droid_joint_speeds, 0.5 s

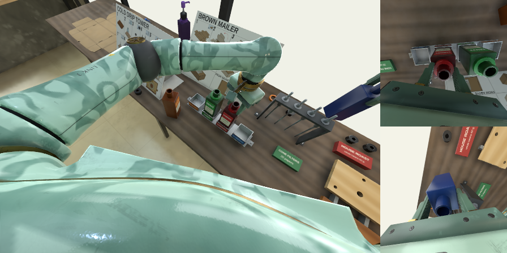R joints 75 54 -49 60 115 -131 -45, 535 -514 226, -1 0 -100, -100 -3 1, 58. L joints 83 -5 -86 76 112 -112 70, 436 -93 156, 0 0 -100, 73 68 0, 44. Torso joints 353. Base. Camera 121 13 568, 42 10 -90, 22 -97 0

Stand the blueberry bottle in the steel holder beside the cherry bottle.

[0.59, 0.17, -0.51, 0.54, 0.90, -0.50, -0.32, 0.56, 0.02, 0.00, 0.00, 0.01, 0.03, -0.02, 0.01, 0.48, -0.002, 0.000, 0.000, 0.000]
